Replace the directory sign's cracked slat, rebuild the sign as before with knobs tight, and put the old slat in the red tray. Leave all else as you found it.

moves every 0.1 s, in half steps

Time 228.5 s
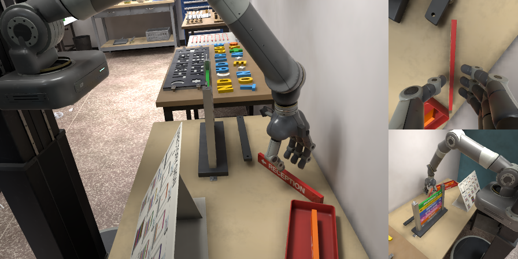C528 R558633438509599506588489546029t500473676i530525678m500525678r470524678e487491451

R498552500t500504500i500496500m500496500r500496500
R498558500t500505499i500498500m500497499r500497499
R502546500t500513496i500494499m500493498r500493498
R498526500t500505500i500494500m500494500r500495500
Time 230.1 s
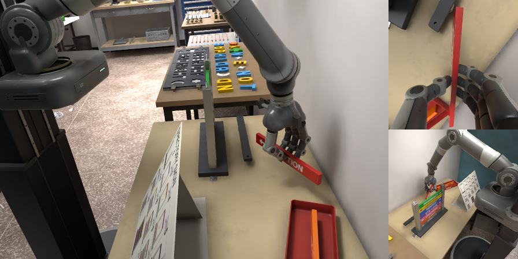C528 R555624441511599505589488544006t500485674i530514677m500514677r470514677e484484453

R451396549502514502500
R446396556502516502500e438406554
R446396558500518502500e432412557
R444398560500518502500e425416551
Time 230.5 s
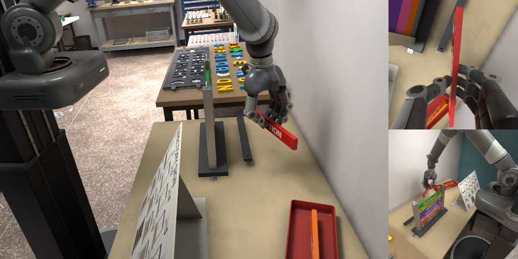C528 R543601454512599504594487533006t500485674i530514677m500514677r470514677e470463463

R444398558502516502500e419422546
R444396556502516502500e414428538
R446396556500516502500
R446398558500516504500
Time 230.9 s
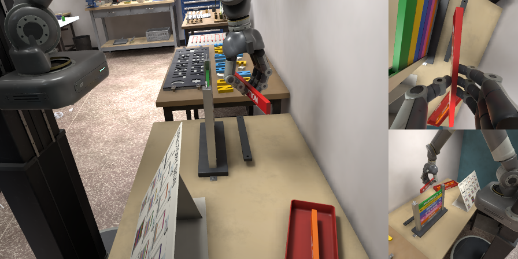C528 R531578466513599504597487521006t500485674i530514677m500514677r470514677e451446471

R444398558500518504500
R444396558500518502500
R442402560502516502500
R431432571502518502500
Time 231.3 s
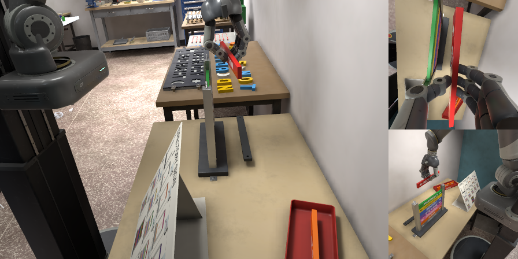C528 R518557479513599504599486508006t500485674i530514677m500514677r470514677e430434471

R423468581500520502500
R427508579500516502500
R438538566500512502500
R461550541500508502500
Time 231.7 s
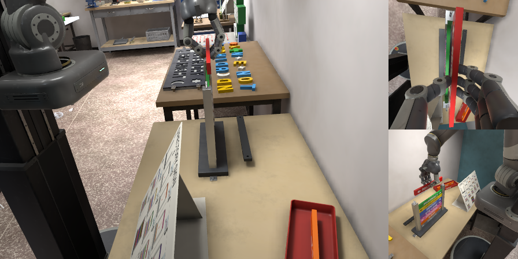C528 R504559494513599503599487498006t500485674i530514677m500514677r470514677e419431472

R483548517
R496530504
R500510498
hold
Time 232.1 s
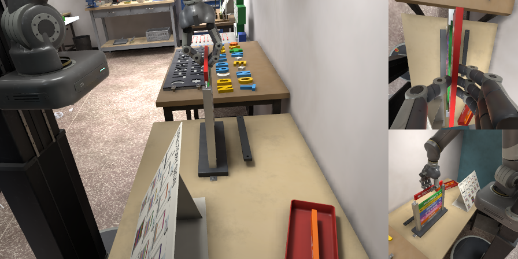C528 R502566496513599503599487496006t500485674i530514677m500514677r470514677e421432475

hold
R498506502
R498514502
R498516500500500502500
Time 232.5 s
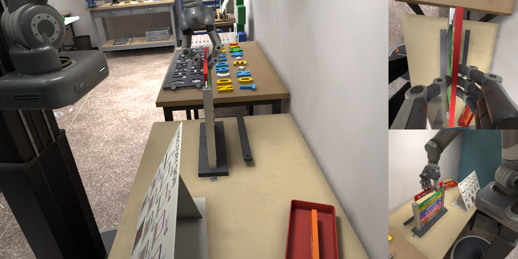C528 R502568496513599503599488496006t500485674i530514677m500514677r470514677e422433476

R500514498
R502510496
R500506494
R498504496
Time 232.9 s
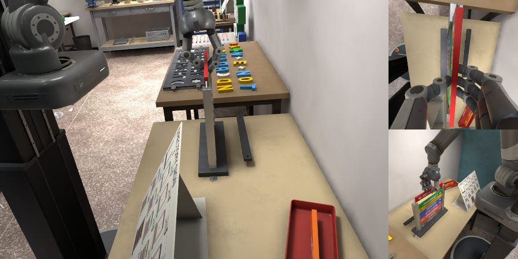C528 R502570495512599503599488497006t500485674i530514677m500514677r470514677e424434477

R500504498498500500500
R500510500494500500500
R500514502
R498510502t500527485i500484493
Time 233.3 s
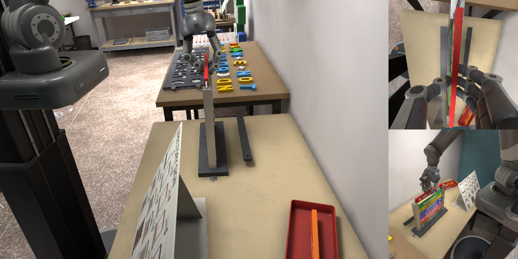C528 R502572495512599500599488497006t500485674i530515677m500514677r470514677e425435479

R498502500498500498500
hold
R500500500500500500500
R500500500
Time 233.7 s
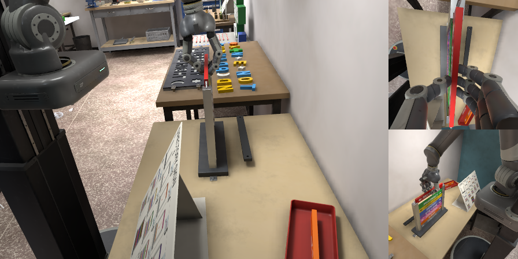C528 R502572495512599500599488497006t500485674i530514677m500514677r470514677e425435479

hold
R498502500
R500514502
R500528502e513512521
R500530500
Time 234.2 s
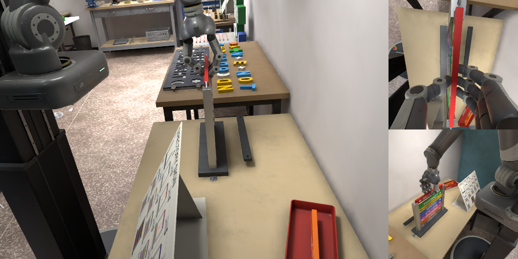C528 R502576496512599499599488497006t500485674i530514677m500514677r470514677e426436482

R498524500t500521490i500488495m500487494r500488495
R498514498t500507497i500496498m500495498r500496498
Rt500499500i500501500m500501500r500501500
R500500500t500498500i500502500m500502500r500502500
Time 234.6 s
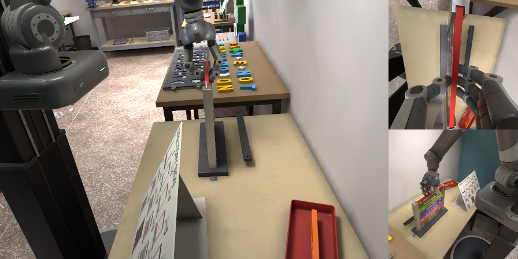C528 R502579496512599499599488497008t500485674i530516677m500515678r470515677e428437483

Rt500497500i500503500m500503500r500503500
Rt500496500i500504500m500504500r500504500
Rt500493500i500506500m500506500r500505500
Rt500493501i500504501r500505501
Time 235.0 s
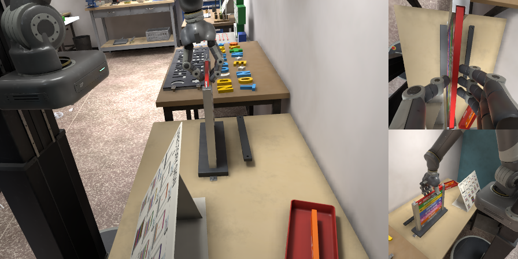C528 R502579496512599499599488497018t500479675i530521677m500521678r470520677e428437483

Ri500503501
hold
hold
hold
R500466500
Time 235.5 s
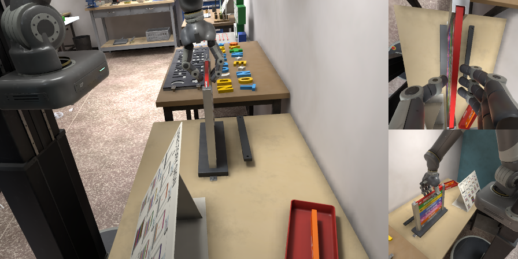C528 R502578496512599499599488497024t500476675i530523678m500523678r470522678e428437483

R502432500t500495500i500505500m500505500r500505500
R516414503500500502500t500491500i500509500m500509500r500509500
R538418505
R579450515498500504500
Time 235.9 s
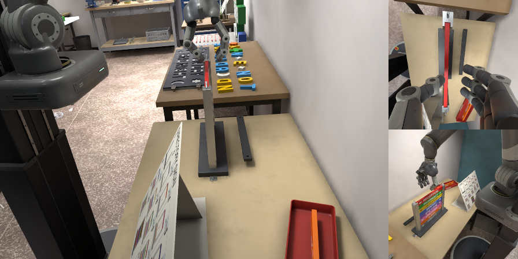C528 R508561497512599500599488497039t500468675i530530678m500530678r470530678e422433477

R612490518498500504500
R616532520500500504500
R599562515500500504500
R561592508e581568541
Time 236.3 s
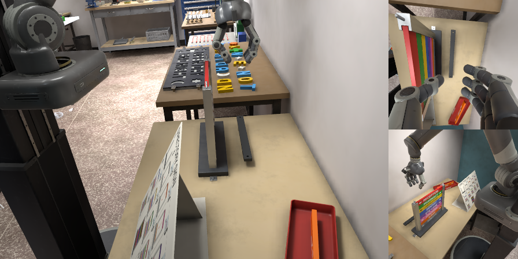C528 R531569500508600499600492497042t500467675i530532678m500532678r470531678e441445487

R528616504502502502500e564562534
R508628501
R502628498502500500500
R498628498502500500500
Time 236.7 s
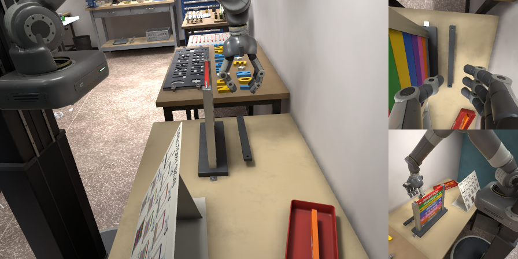C528 R533597501505600499600495496042t500467675i530532678m500532678r470531678e455460493

R498628500502500502500
R498626500
R498618500
R498596498500500500500
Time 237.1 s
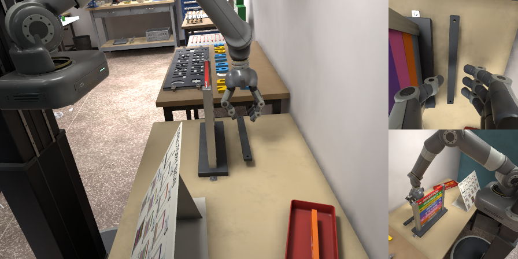C528 R533623501503600500600497496042t500467675i530532678m500532678r470531678e467476496

R498570498
R498536500
R498510500
R498500500
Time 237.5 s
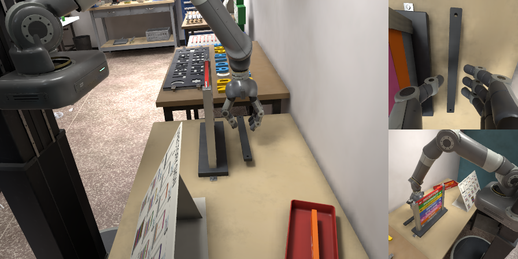C528 R533630501504600499600496496042t500467675i530532678m500532678r470531678e470483496

hold
R500506500
R498528498
R498552498502500498500t500502500i500498500m500498500r500498500
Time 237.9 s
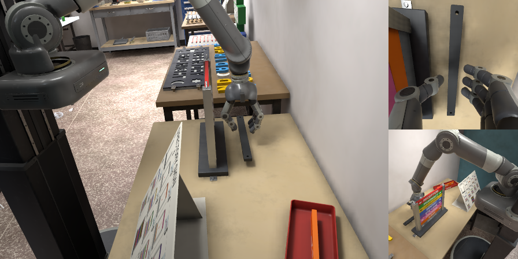C528 R533633501504600500600496496042t500467675i530532678m500532678r470531678e471484496

R500556500t500503500m500499500
R500544500i500497500m500498500r500497500
R498524500t500510500i500489500m500490500r500489500
Rt500511500i500488500m500489500r500488500e499508508
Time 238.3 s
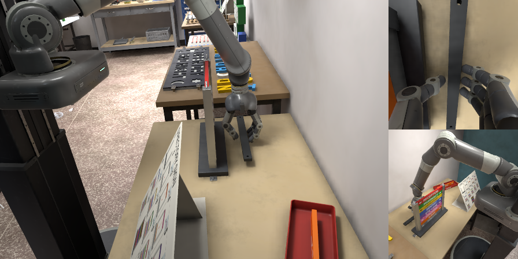C528 R533643501504600500600496496031t500472675i530525678m500526678r470525678e475491496

Rm500489500r500494500
Rt500499500i500499500m500496500r500501500
Rt500503499i500498499m500500499r500497499
Rt500508497i500495498m500498499r500494498
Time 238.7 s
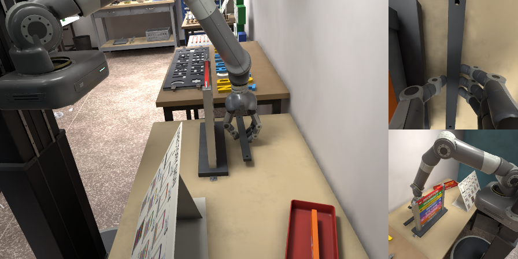C528 R533642501505600500600495496026t500474676i530522679m500522678r470522678e474491497

Rt500514495i500493497m500495498r500491497
R500496500t500514495i500493497m500494498
R500470500t500514495i500492497
R500440500i500492498
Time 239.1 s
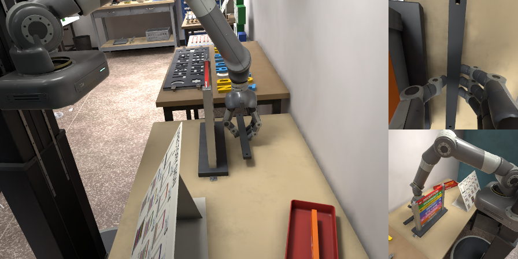C528 R533638501505600500600495496023t500475675i530522678m500522678r470522678e473489497

R500416500
R500402498
R500390498
R500384500
